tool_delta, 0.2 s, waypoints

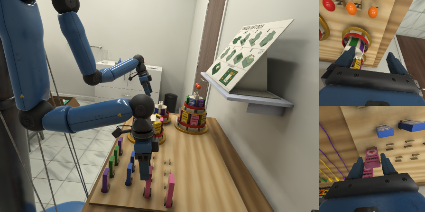R 1 418 542, 14 99 -1, 2 0 100, 51. L -28 357 1269, 40 91 -3, 7 0 100, 92. Base. Camera 523, 4 33 94, 99 -11 0

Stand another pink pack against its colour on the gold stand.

R501500506500500500497 L500500500 B500500500
